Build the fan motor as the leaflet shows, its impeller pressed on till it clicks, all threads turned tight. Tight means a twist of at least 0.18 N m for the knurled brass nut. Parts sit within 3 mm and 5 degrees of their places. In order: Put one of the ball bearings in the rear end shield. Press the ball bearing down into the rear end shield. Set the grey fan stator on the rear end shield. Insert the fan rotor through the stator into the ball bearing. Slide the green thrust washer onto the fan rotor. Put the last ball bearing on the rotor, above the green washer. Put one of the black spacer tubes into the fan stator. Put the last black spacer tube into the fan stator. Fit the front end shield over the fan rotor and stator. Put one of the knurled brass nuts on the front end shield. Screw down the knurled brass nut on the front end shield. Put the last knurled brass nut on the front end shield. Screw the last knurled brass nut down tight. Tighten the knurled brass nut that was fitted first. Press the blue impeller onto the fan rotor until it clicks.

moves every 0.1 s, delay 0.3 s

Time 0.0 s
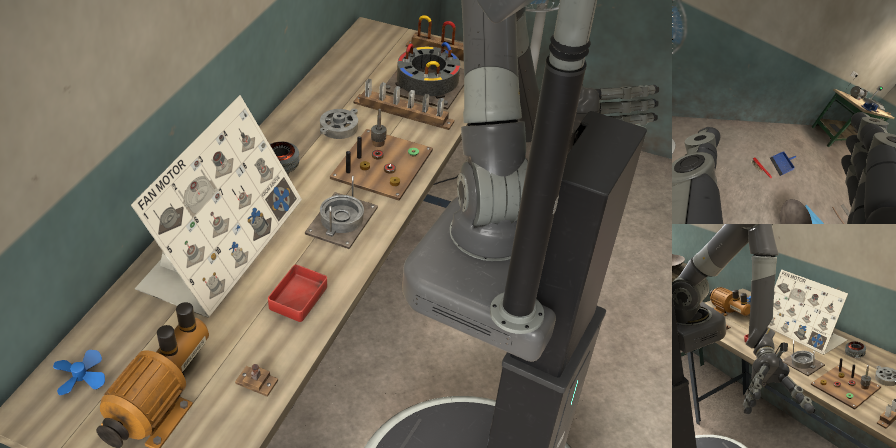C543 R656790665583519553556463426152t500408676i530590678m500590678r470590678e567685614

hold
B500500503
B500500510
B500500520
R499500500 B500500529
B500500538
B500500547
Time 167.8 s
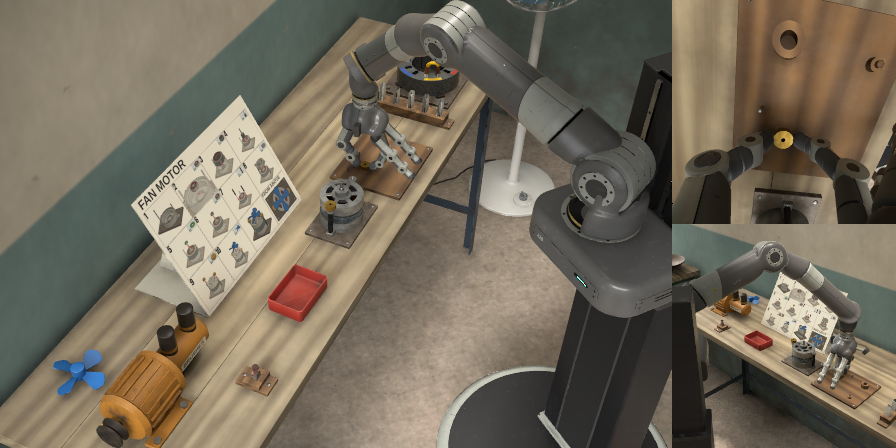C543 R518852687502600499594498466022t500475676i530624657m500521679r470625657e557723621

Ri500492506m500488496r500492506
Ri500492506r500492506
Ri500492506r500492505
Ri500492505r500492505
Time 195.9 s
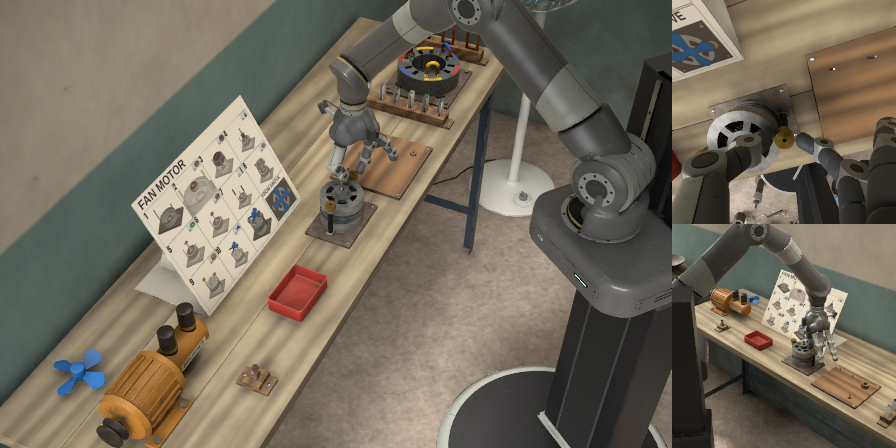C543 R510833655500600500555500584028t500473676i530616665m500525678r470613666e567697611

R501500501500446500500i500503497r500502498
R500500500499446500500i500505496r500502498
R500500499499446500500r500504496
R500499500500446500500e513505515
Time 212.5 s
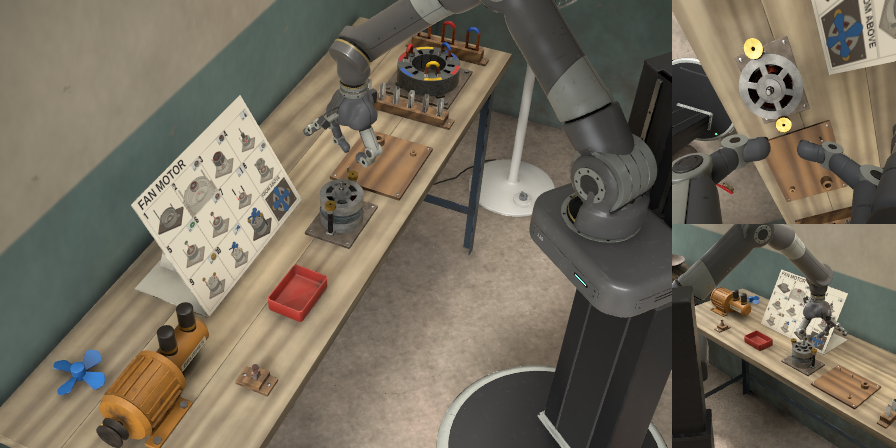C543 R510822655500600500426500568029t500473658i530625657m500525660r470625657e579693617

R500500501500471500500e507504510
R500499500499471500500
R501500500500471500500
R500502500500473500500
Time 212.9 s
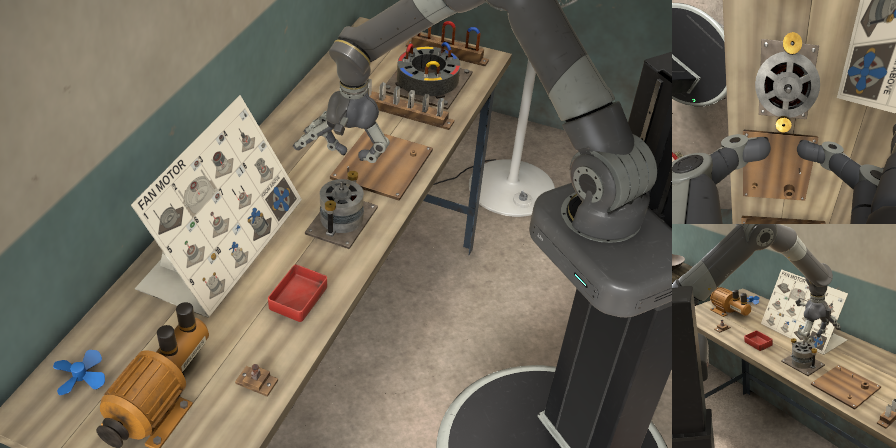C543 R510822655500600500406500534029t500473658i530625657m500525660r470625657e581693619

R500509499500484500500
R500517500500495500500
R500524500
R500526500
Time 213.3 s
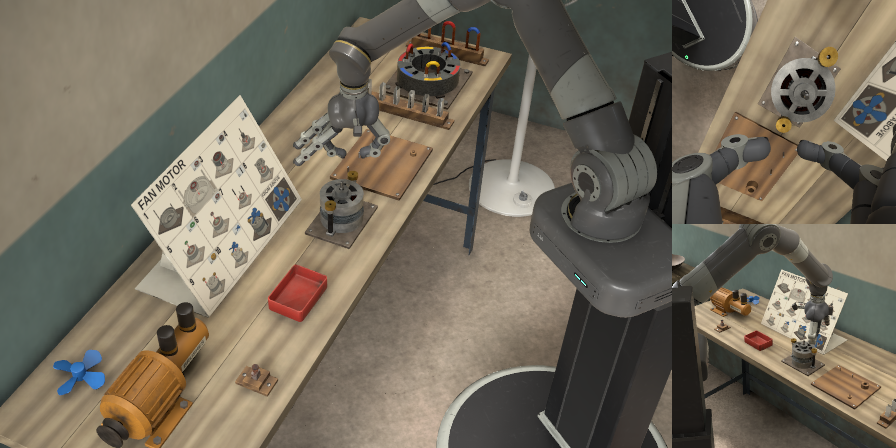C543 R510823655500600500400500492029t500473658i530625657m500525660r470625657e583696623

R500522500
R500515500
R500507500
hold
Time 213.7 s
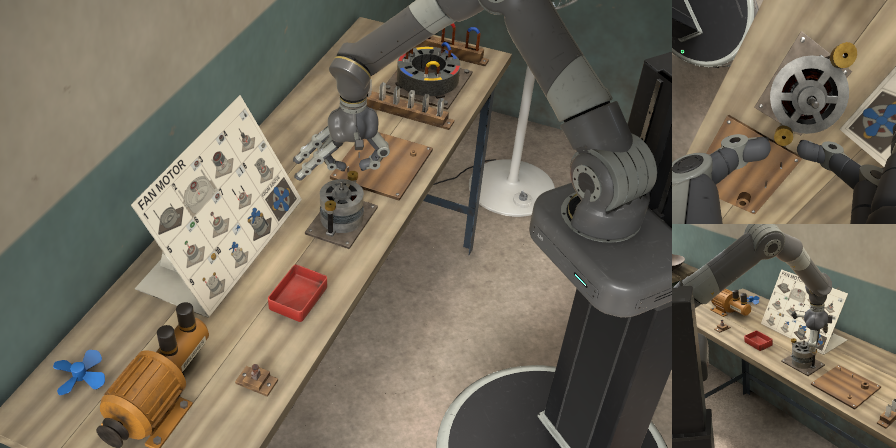C543 R510834655500600500400500492029t500473658i530625657m500525660r470625657e580701626

hold
Rt500503499m500496500
R500500501t500504499m500495500
hold
Rt500504500m500495500
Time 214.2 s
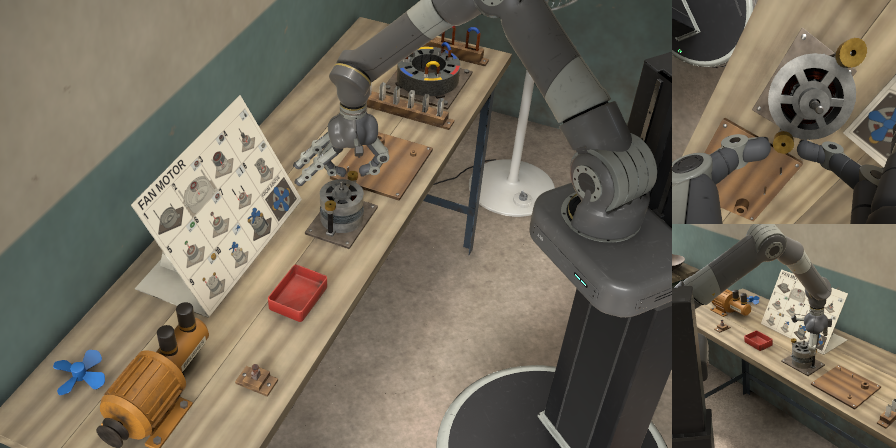C543 R510836655500600500400500492029t500473658i530625657m500525660r470625657e579702626

Rm500495500
Rt500503500m500495500
Rt500504500m500501500
Rt500503498i500499501m500494497r500498501
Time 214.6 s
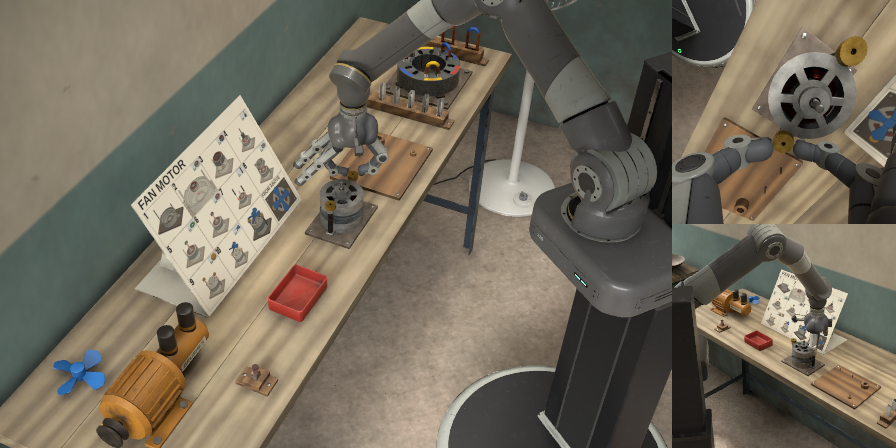C543 R510836655500600500400500492019t500477658i530625657m500519660r470625657e579702627

Rt500509494i500493506m500483490r500493506
Rt500515490m500473483r500493506
Rt500516489i500492506m500471481r500492506
Rt500518489i500492506m500470481r500492506
Ri500492506r500492506
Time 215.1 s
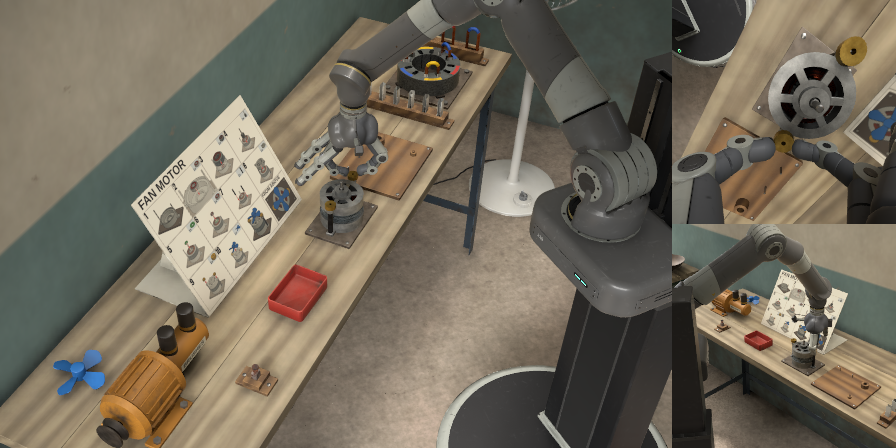C543 R510836655500600500400500492018t500478658i530622660m500519660r470621660e579702627

Ri500492505r500492505
Ri500492505r500492505
Ri500492505r500492505
R501501500500503500500i500492505r500492505
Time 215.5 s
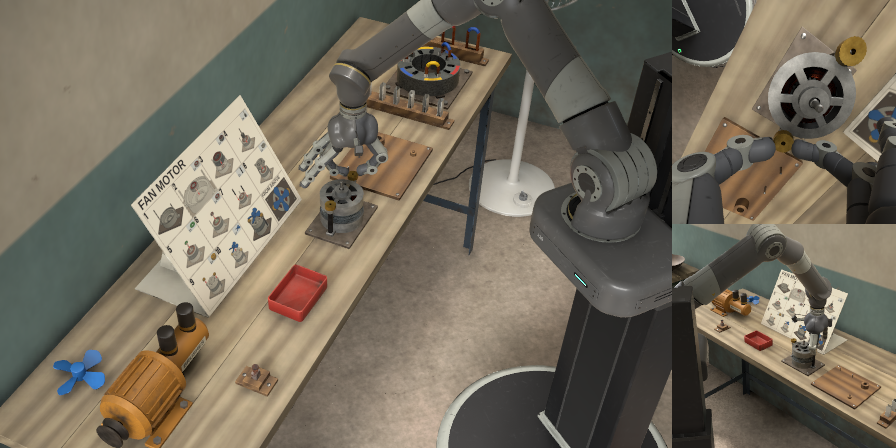C543 R510836655500600500400500492017t500478658i530611668m500519661r470611668e579702627

R501501500500519500500i500492505r500492505e498500498
R501501500500536500500i500493503r500492504
R501501499500543500500
R500500499500545500500
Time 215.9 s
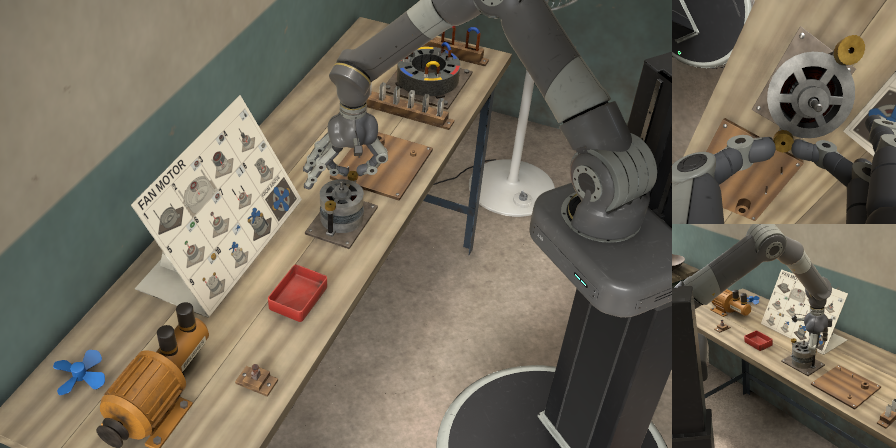C543 R510836655500600500400500504017t500478658i530601673m500519661r470601673e579702626

R501500500500546500500i500497501r500498501
R501500501500543500500e492497491
R501500500500527500500
hold
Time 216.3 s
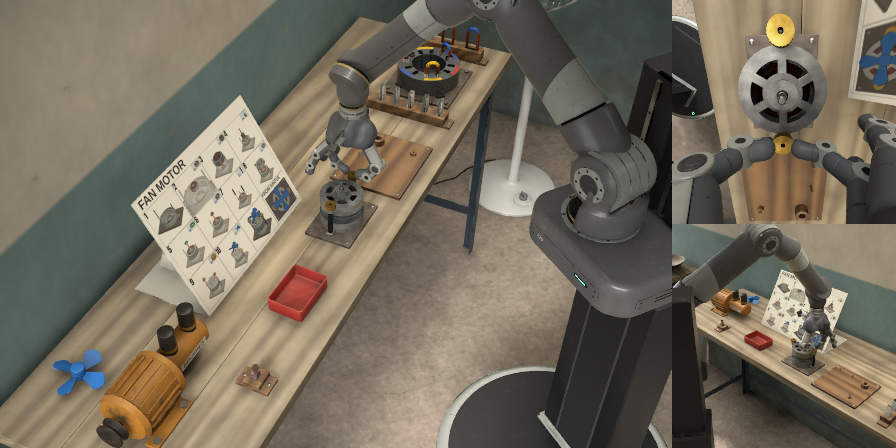C543 R510836655500600500423500564017t500478659i530596675m500518661r470596676e575700621

hold
hold
R501500500500519500500
R501500500500537500500
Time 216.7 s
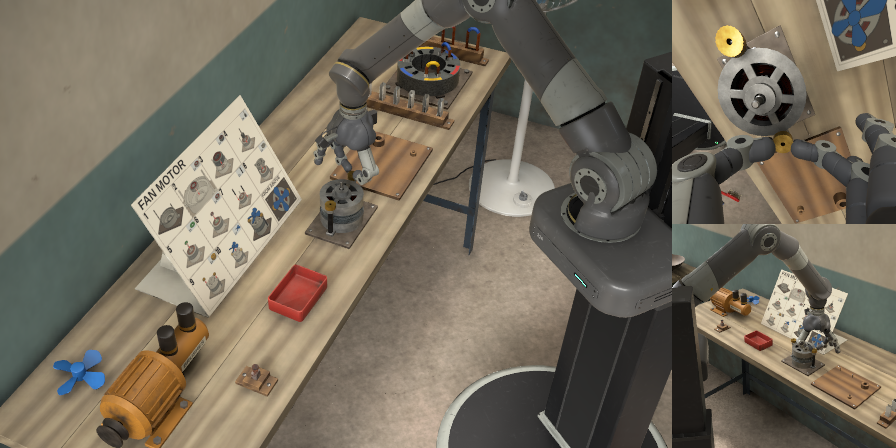C543 R510836655500600500440500580016t500478659i530595676m500518661r470595676e574699620

R500500499500543500500
R500500499500541500500
R500500499500526500500
hold
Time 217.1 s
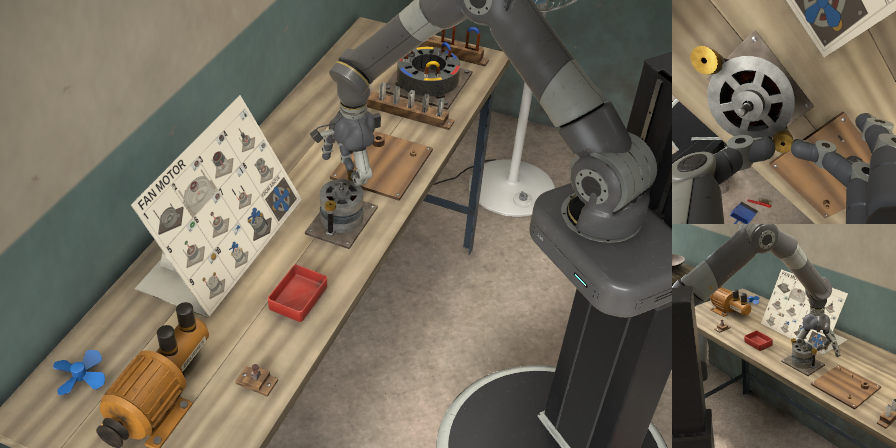C543 R510836655500600500479500598017t500478659i530595676m500518661r470595676e571699616

R500500499500502500500
hold
Rt500514492m500477486
Rt500505497m500491496
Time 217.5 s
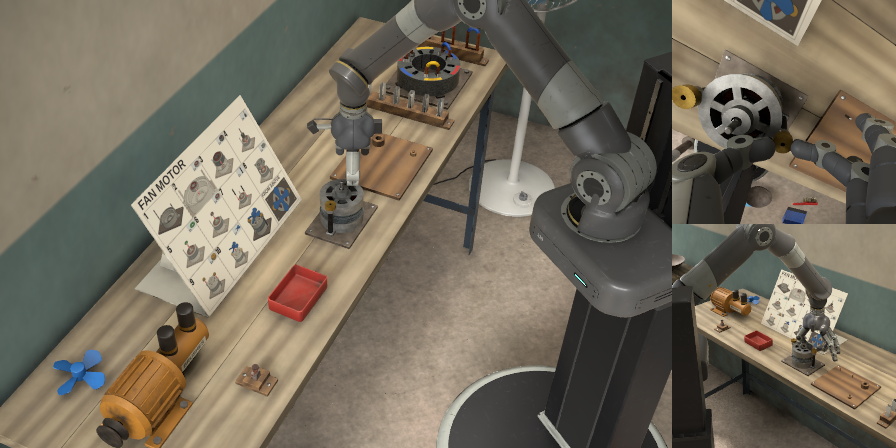C543 R510836655500600500501500600017t500478659i530595676m500518661r470595676e569698614

Rt500499500m500501500
Rt500498500m500502500
Rt500496500m500504500
Rt500494500m500505500
Ri500514493m500506500r500514492
Rt500498499i500517491m500504499r500519489
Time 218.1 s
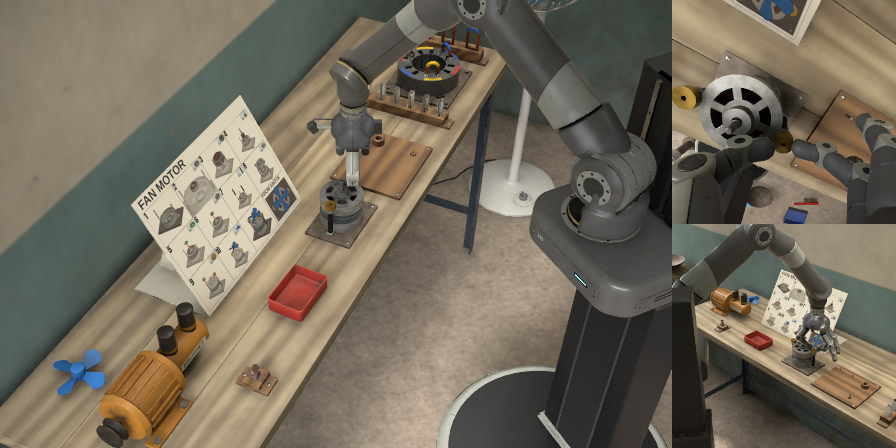C543 R510836655500600500502500600020t500477659i530595676m500520661r470595676e569698614

Ri500521488m500502499r500520488
Ri500518488r500517488
Ri500513490r500512491
Ri500508493r500508493
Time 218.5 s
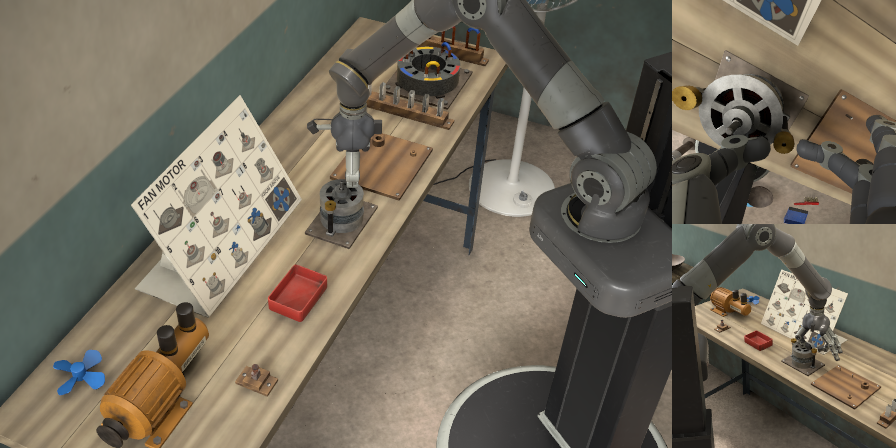C543 R510836655500600500502500600029t500473658i530607670m500525660r470609669e569698614

hold
Rr500502498
hold
R500499500
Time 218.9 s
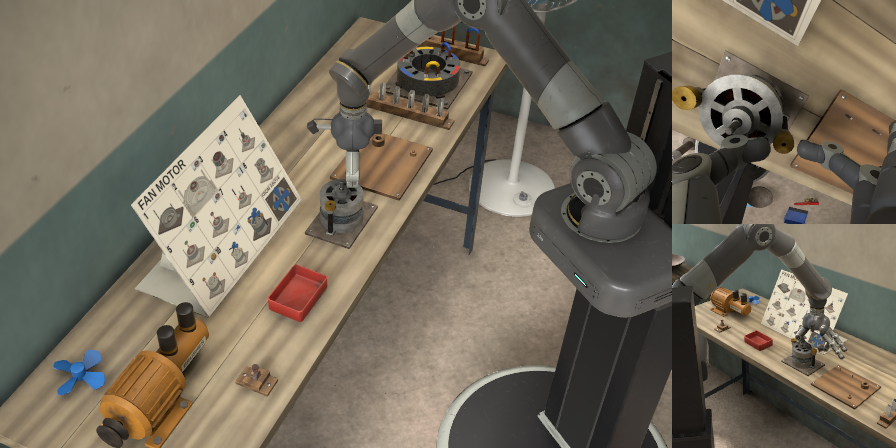C543 R510836655500600500502500600029t500473658i530623658m500525660r470623658e569698614

R500491500e505496500
R500482500500499500500e508491498
R500477498500496500500e509488495
R498478496500491500500
R497487494500486500500
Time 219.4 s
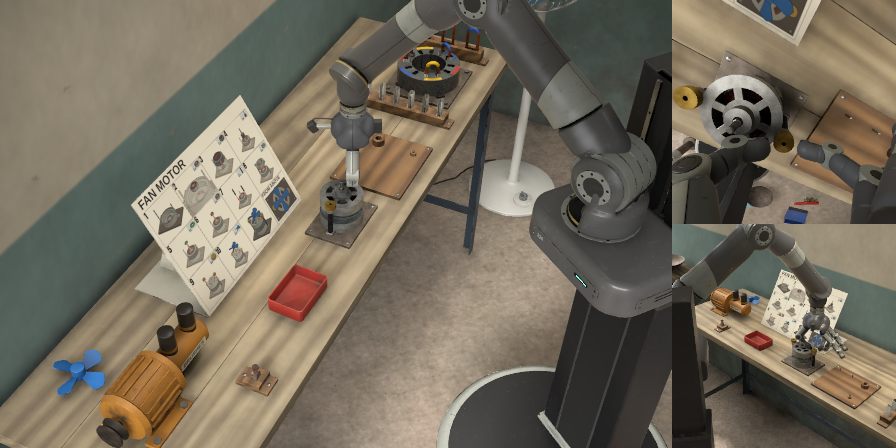C543 R510833655500600500502500600029t500473658i530624657m500525660r470625657e571696614

R497496493500483500500
R497500493500482499500
R497500493500482499500
R496500492500481500500
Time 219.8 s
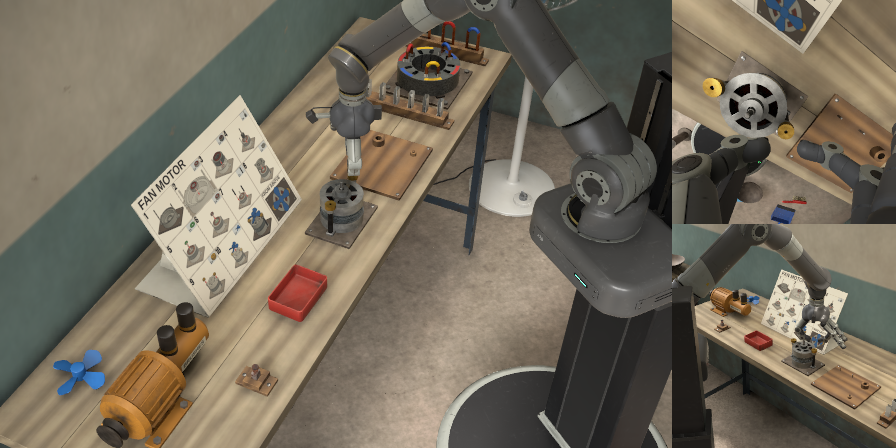C543 R509826653500600500485500599029t500473658i530624657m500525660r470625657e573693612

R497500492500481500500
R497500492500482500500
R496500492499482500500
R496500493499482500500
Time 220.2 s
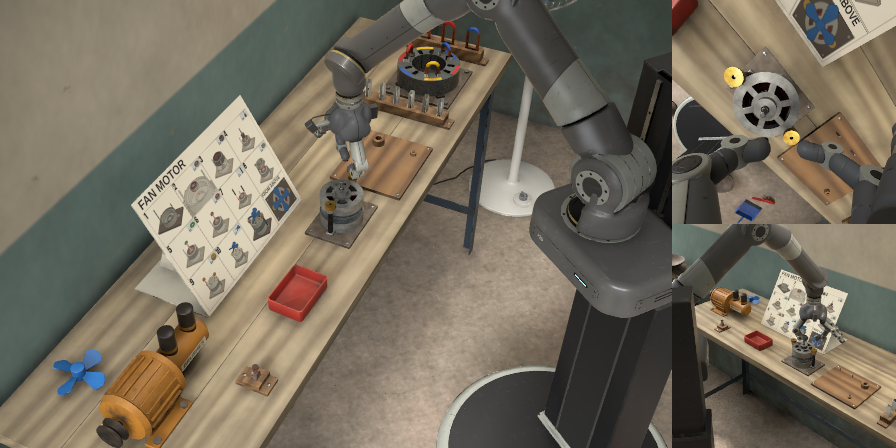C543 R507826650500600501458500591029t500473658i530624657m500525660r470625657e574693613

R496500493500482500500e503501505
R497500492500481500500
R497499492500481500500
R496500492500482500500
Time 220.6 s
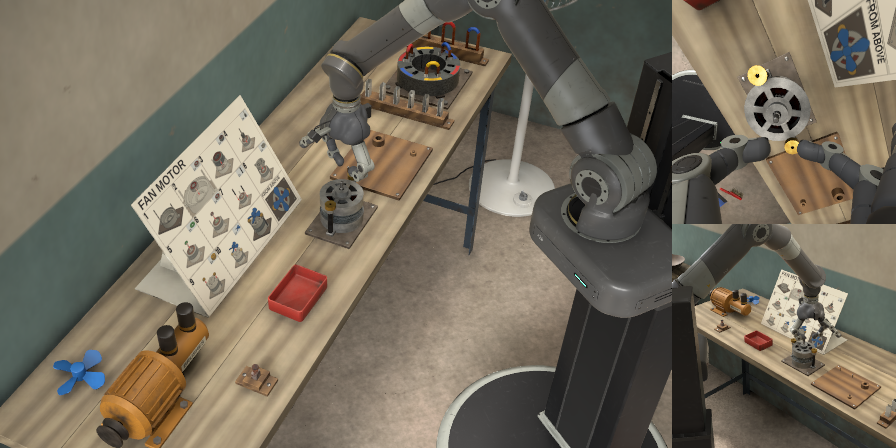C543 R506826647500600500437500578029t500473658i530624657m500525660r470625657e574693613

R496500493500482500500
R497500492500482500500
R497500493500482500500
R496500492500481500500
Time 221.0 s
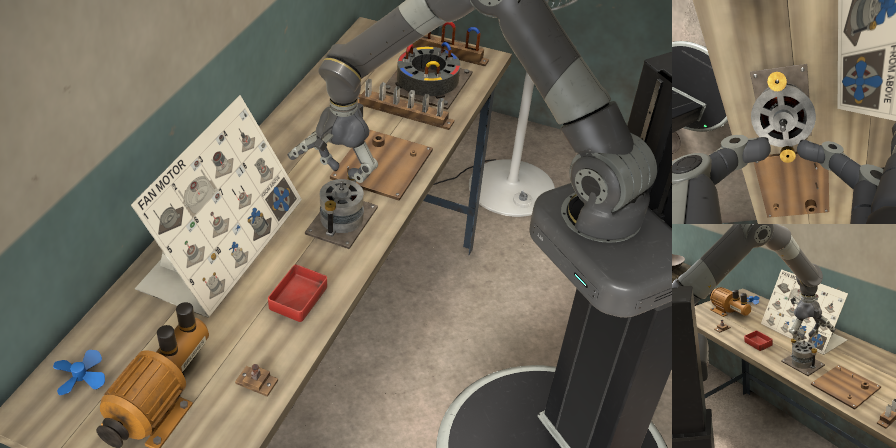C543 R504826643500600500415500553029t500473658i530624657m500525660r470625657e575694615

R496500492500481500500
R497500492500482500500
R497500492500482500500
R497500493500482500500
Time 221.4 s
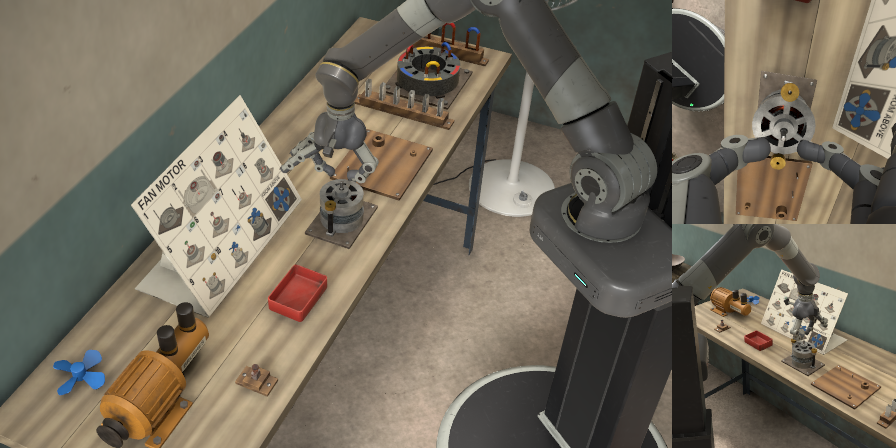C543 R503826640500600500404500527029t500473658i530624657m500525660r470625657e575694615

R496500492499482500500
R496500492500482500500e502504505
R496500493500482500500e502503505
R497500493500481500500
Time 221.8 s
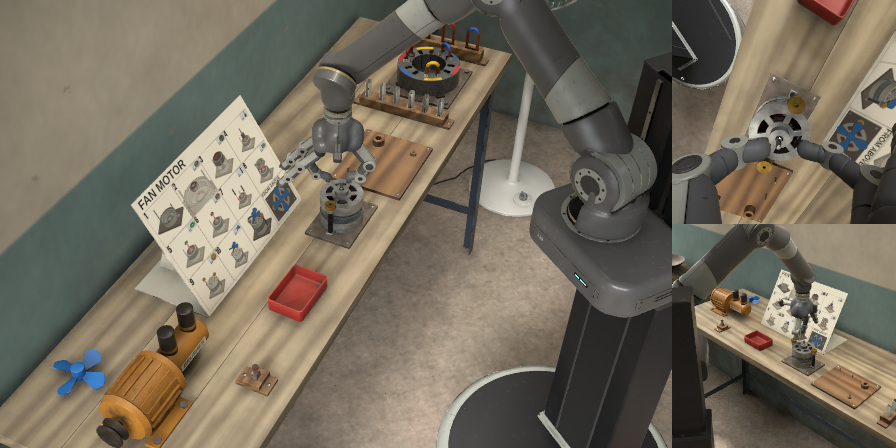C543 R501826637500600500400500499029t500473658i530624657m500525660r470625657e575694616

R496499492500481500500
R496500492500482500500
R496500493500482500500
R497501493500482500500
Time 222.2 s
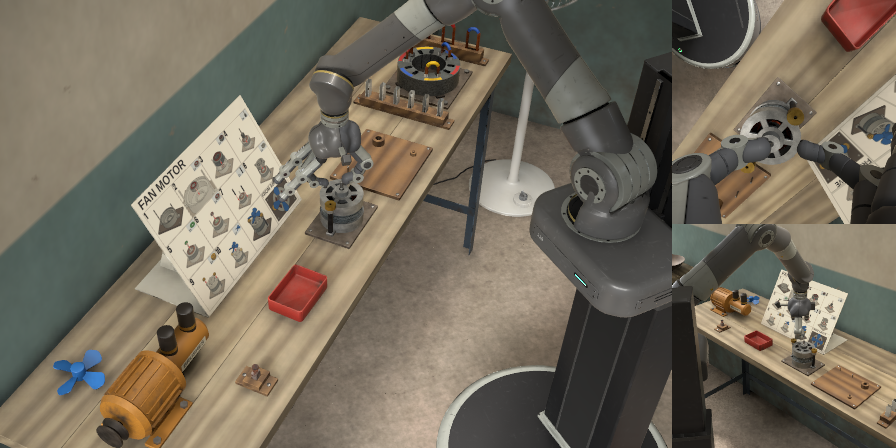C543 R500826634500600500403500474029t500473658i530624657m500525660r470625657e576695617

R497503493500483500500
R498511494500487500500
R498519496500491500500
R499522498500495500500
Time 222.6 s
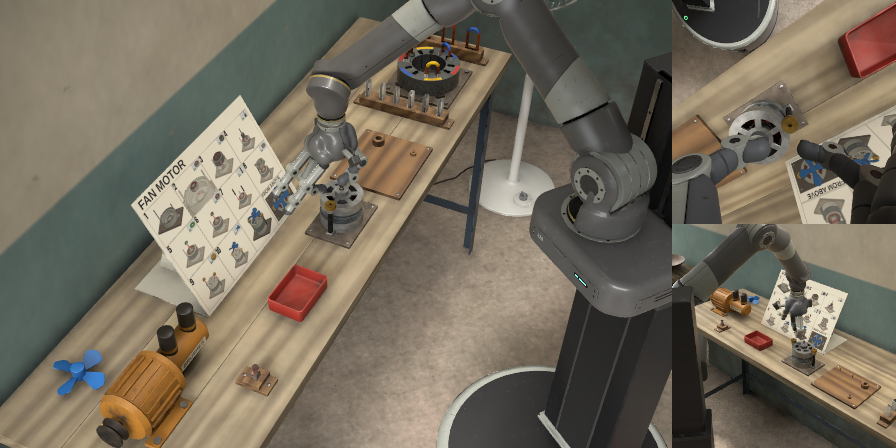C543 R498826630500600500416500445029t500473658i530624657m500525660r470625657e575697618

R500519499
R500511500
hold
hold
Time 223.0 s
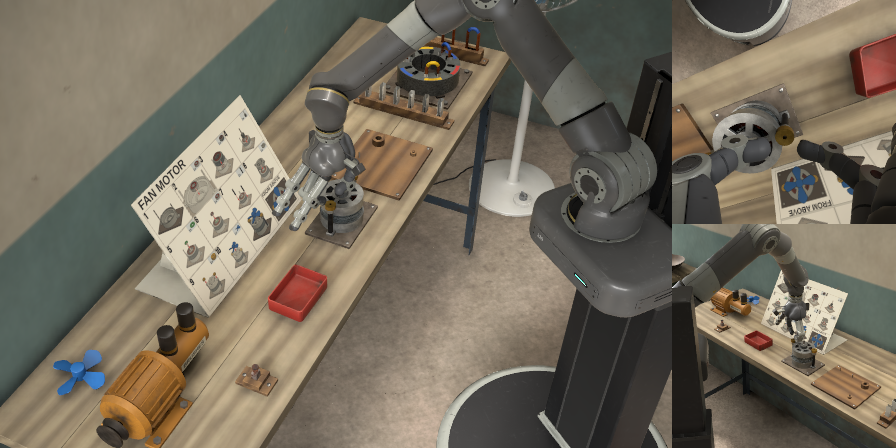C543 R497834629500600500424500436029t500473658i530624657m500525660r470625657e572701620

hold
Rt500501500m500498499
R500500500500499500500t500503499i500496503m500494498r500496504
Rt500501500i500500501m500498499r500500501
R500499500500500500500t500504499i500496503m500495498r500495504
